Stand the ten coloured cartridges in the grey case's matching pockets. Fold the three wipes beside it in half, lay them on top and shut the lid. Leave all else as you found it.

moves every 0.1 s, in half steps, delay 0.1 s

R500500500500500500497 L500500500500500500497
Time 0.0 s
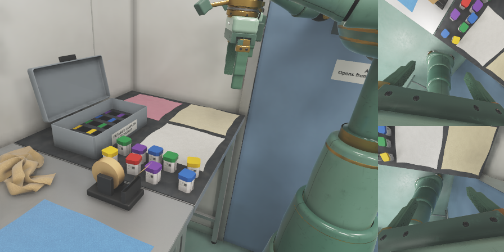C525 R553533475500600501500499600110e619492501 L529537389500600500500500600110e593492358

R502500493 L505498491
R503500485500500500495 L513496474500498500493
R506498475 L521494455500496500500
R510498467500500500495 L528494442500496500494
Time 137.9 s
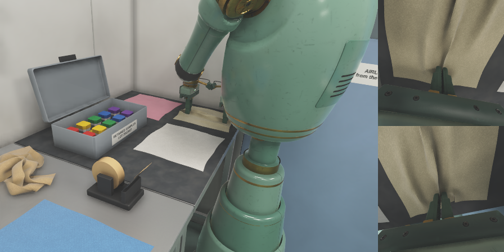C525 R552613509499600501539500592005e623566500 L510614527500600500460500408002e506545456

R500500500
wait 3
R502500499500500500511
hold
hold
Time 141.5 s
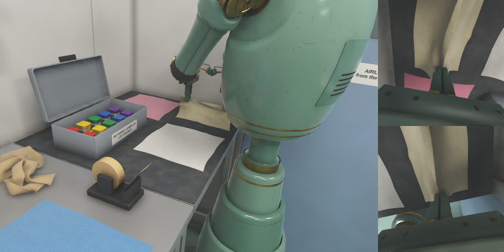C525 R550597508500600500540500592002e616567490 L508597525500600500460500408002e503546453

R502450499e495456491 L500450500e497450500
R502450499e495458491 L500450500e496450501
R500456500e498458497 L499456498e497452500
R500470500e508458514 L499470498e500454500
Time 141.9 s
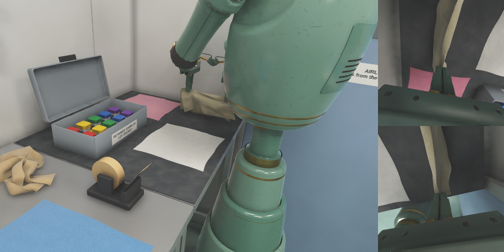C525 R550586507500600500540500592002e615558488 L508586525499600500460500408002e502535453

Le500472500
hold
hold
hold
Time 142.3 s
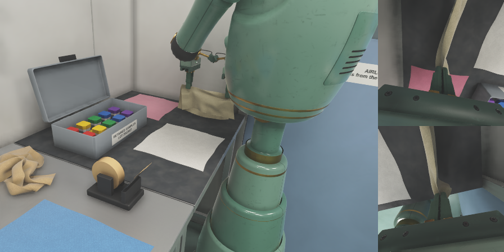C525 R550584508500600500540500592002e616552491 L508584525499600500460500408002e502529453

hold
hold
hold
hold
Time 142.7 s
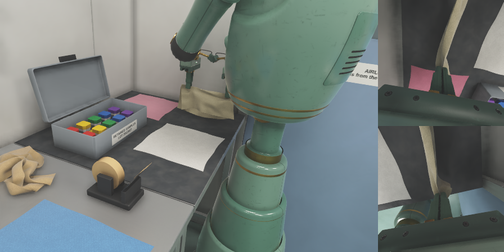C525 R550584507500600500540500592002e616552490 L508584525499600500460500408002e502529453

hold
hold
hold
hold
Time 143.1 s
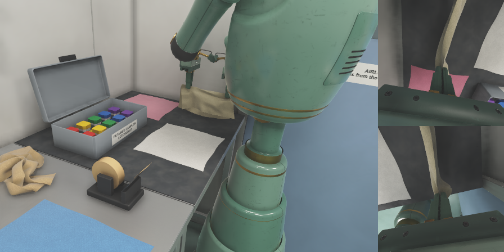C525 R550584507500600500540500592002e616552490 L508584525499600500460500408002e502529453

hold
hold
hold
hold
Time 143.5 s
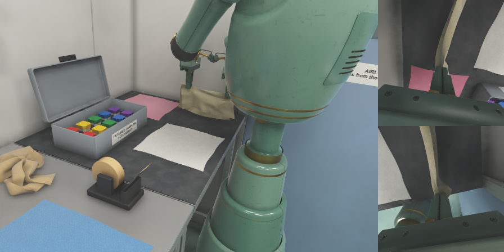C525 R550584507500600500540500592002e616552490 L508584525499600500460500408002e502529453

hold
hold
hold
hold
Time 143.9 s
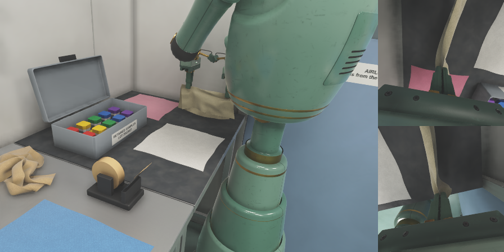C525 R550584507500600500540500592002e616552490 L508584525499600500460500408002e502529453

hold
hold
hold
hold
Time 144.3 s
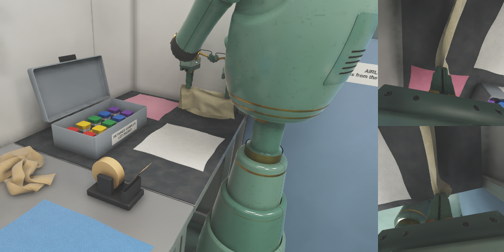C525 R550584507500600500540500592002e616552490 L508584525499600500460500408002e502529453

hold
hold
hold
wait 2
R500500500502494499500 L495498494500494500500
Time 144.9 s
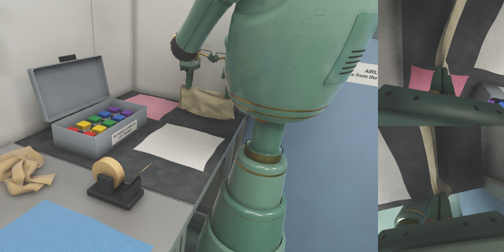C525 R550583507500600500540500592002e616552490 L508584525499600500460500408002e502529453

R497500502503490500500 L490496487503490500500
R494498505504486502500 L485494481506486501500
R491498505506480501500 L483492478506482501500
R489498506508476501500 L479494473507476502500
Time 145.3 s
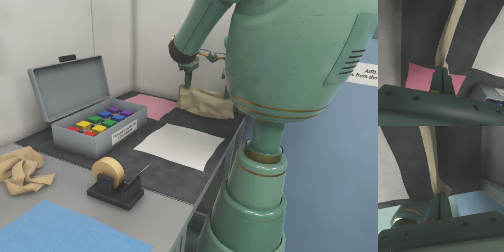C525 R549583508499600502533498594002e617552493 L506583523499600502466502406002e500531449

R486498508508474501500 L475494469507474502500
R485496510507474502500 L477492465508474501500
R483496508507474502500 L478492466508472501500
R485496510510472503500 L480494468507472502500
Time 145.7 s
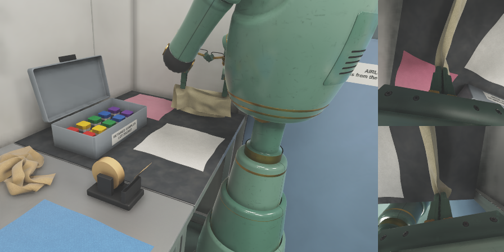C525 R546583510498600508515493599002e616551499 L501581516497600508484508402002e497536440

R482496509510472503500 L480494468507474502500
R480496511507474502500 L481494466508474501500
R479496509507474502500 L483496465508472501500
R479494509508474501500 L483496465507472502500
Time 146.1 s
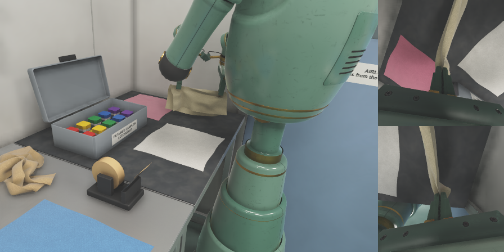C525 R542582512494599513495487599002e614550506 L497580509494599514505514401002e496540431

R478494507510472503500 L484496467507474502500
R476494509510472503500 L485496468507474502500
R475494510508474501500 L488496469508474501500
R472492520508474501500 L488496472508474501500
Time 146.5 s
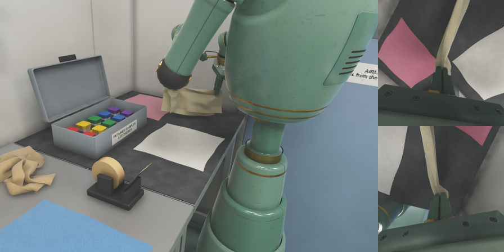C525 R537581512490598518475480595002e612548511 L493579501489598518524520405002e496543422

R505504509497506500500 L501504520497506500500 B500500500
L506506533 B500500500
R510506510497508500500
hold
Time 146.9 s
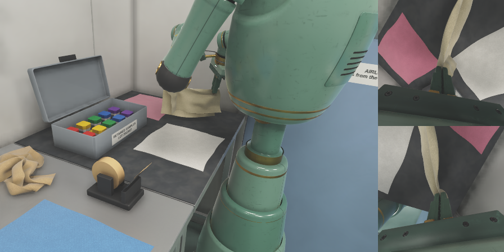C525 R535581512489597519469478593002e611548512 L493579499488598519527521406002e495543421

hold
hold
hold
hold
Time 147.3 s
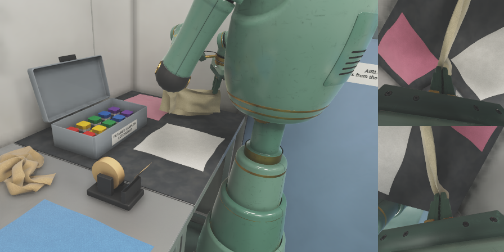C525 R536581512489598519472479594002e611548512 L493579500489598519527521406002e495543421

hold
hold
hold
hold
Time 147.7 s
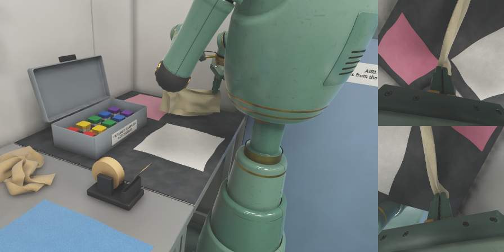C525 R536581512489598519472479594002e611548512 L493579500489598519527521406002e496543421

hold
hold
hold
hold
